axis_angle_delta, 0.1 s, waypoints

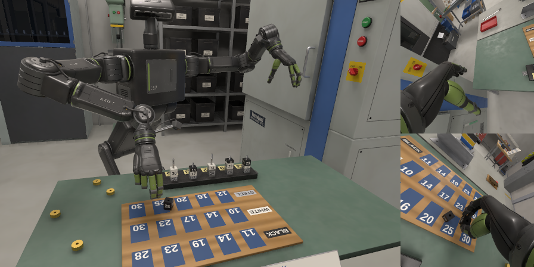R 475 -318 71, 2 0 -100, 88 -47 2, 19, tips 15 30 124, 24 64 125, 7 64 125, -10 40 61, -21 39 55. L 501 328 336, 0 0 -100, -100 0 0, 96, tips 15 12 123, 21 -106 124, 4 -106 125, -13 -107 122, -28 -104 102. Base. Camera 994 -674 480, -65 68 -34, 71 70 3

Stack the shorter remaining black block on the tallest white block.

right position: -3.8 7.0 4.6; rotation: -0.22 0.83 0.52 0.3; gripper: 0.5; thumb: 0.2 1.7 -0.5; index: -0.1 -0.8 -0.3; middle: -0.1 -0.8 -0.3; ring: 0.0 0.1 -0.3; little: 0.0 0.1 -0.2
left position: 0.0 0.0 0.0; rotation: 0.75 0.10 0.65 0.3
base: 0.1 0.0 0.0
